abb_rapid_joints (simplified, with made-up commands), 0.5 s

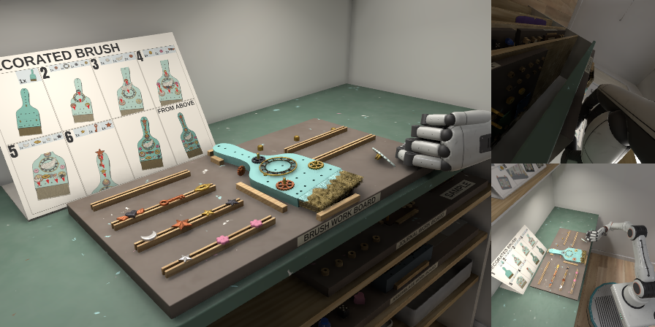R joints 93 54 76 24 129 95, 311 -599 840, 94 -30 -14, 30 95 1, 4, tips 25 48 155, 26 83 157, 9 64 92, -14 60 82, -31 58 74. Torso joints 369. Base. Camera 183 320 1205, 44 -80 -41, -89 -46 -4
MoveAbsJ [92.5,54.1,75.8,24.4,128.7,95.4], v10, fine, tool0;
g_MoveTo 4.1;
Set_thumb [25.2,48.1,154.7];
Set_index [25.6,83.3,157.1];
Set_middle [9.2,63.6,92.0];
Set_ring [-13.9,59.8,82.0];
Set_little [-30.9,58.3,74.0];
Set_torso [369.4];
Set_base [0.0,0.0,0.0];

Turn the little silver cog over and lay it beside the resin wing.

MoveAbsJ [92.7,54.3,76.1,24.2,128.5,95.1], v10, fine, tool0;
g_MoveTo 0.6;
Set_thumb [25.9,52.3,152.7];
Set_index [26.3,79.4,155.2];
Set_middle [9.3,63.6,91.6];
Set_ring [-14.1,59.7,82.1];
Set_little [-30.4,58.9,73.6];
